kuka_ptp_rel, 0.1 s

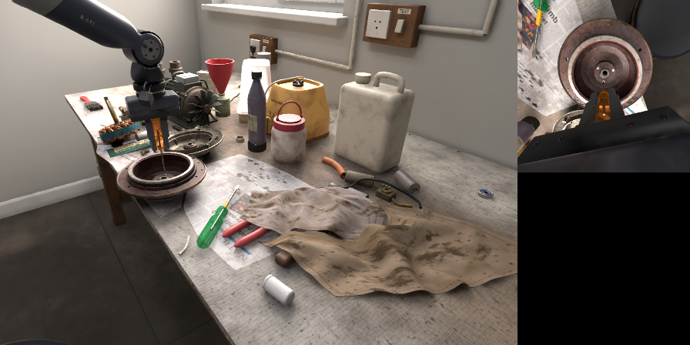R joints -5 50 73 0 56 -76, 585 47 120, 1 0 -100, -99 14 -1, 19. Torso joints 505. Base. Camera 356 -702 461, 50 71 -49, 82 -57 0

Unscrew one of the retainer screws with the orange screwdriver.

PTP_REL {A1 0.04, A2 0.01, A3 -0.03, A4 -0.03, A5 0.07, A6 -11.56}
GRIP(0.3)
